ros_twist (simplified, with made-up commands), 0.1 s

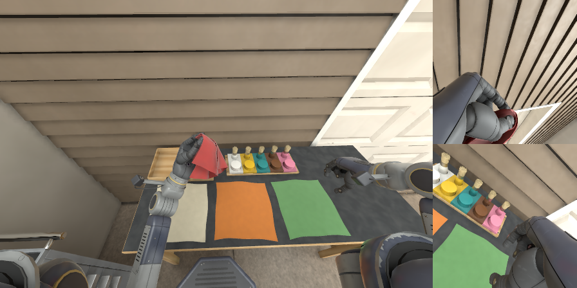R 345 -405 235, 0 0 -100, 100 -1 0, 29, tips 15 17 125, 15 77 125, 6 44 74, -10 40 66, -21 39 59. L 406 26 395, -1 -64 76, -100 1 0, 0, tips 14 -39 123, 16 -53 125, 7 -45 63, -10 -43 56, -22 -42 51. Base. Camera 112 -5 673, 70 -3 -72, -4 -100 0

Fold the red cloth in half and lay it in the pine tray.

right_twist: {linear: {x: 0.000, y: 0.000, z: 0.000}, angular: {x: 0.00, y: 0.00, z: 0.00}}
right_gripper: {position: 0.029}
right_thumb: {thumb_x: 0.000, thumb_y: 0.000, thumb_z: 0.000}
right_index: {index_x: 0.000, index_y: 0.000, index_z: 0.000}
right_middle: {middle_x: 0.000, middle_y: 0.000, middle_z: 0.000}
right_ring: {ring_x: 0.000, ring_y: 0.000, ring_z: 0.000}
right_little: {little_x: 0.000, little_y: 0.000, little_z: 0.000}
left_twist: {linear: {x: 0.000, y: 0.000, z: 0.000}, angular: {x: 0.00, y: 0.00, z: 0.00}}
left_gripper: {position: 0.000}
left_thumb: {thumb_x: 0.000, thumb_y: 0.000, thumb_z: 0.000}
left_index: {index_x: 0.000, index_y: 0.000, index_z: 0.000}
left_middle: {middle_x: 0.000, middle_y: 0.000, middle_z: 0.000}
left_ring: {ring_x: 0.000, ring_y: 0.000, ring_z: 0.000}
left_little: {little_x: 0.000, little_y: 0.000, little_z: 0.000}
cmd_vel: {linear: {x: 0.000, y: 0.000}, angular: {z: 0.00}}
